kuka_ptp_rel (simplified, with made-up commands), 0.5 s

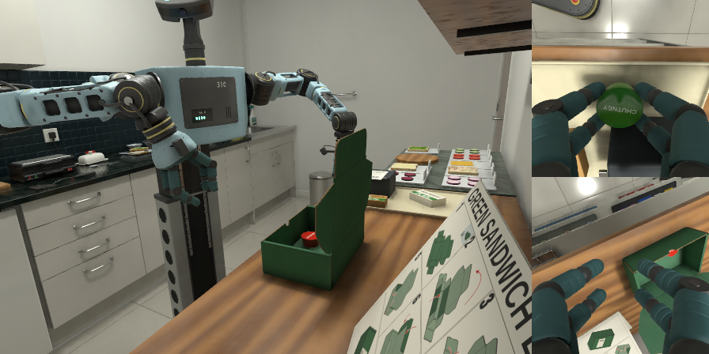R joints 50 85 -49 130 98 -71 -46, 390 -231 1053, 14 38 -91, 0 92 39, 32, tips 19 -24 131, 19 24 131, -19 24 131, -19 -24 131. L joints 58 102 -88 124 78 -63 -49, 302 422 908, 0 0 -100, -27 96 0, 28, tips 19 22 131, 19 -23 131, -19 -23 131, -19 21 131. Torso joints 769. Base. Camera 969 -563 1247, -72 65 -25, 68 73 -6

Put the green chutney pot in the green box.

R: PTP_REL {A1 0.00, A2 0.12, A3 0.01, A4 0.14, A5 0.03, A6 0.07, A7 0.04}
R: GRIP(32.0)
L: PTP_REL {A1 3.19, A2 -22.55, A3 6.37, A4 -0.59, A5 -2.45, A6 -14.34, A7 19.80}
L: GRIP(13.4)
L: SET_middle({middle_x 0.0, middle_y 1.0, middle_z -0.5})
L: SET_ring({ring_x 0.0, ring_y -0.7, ring_z -1.0})
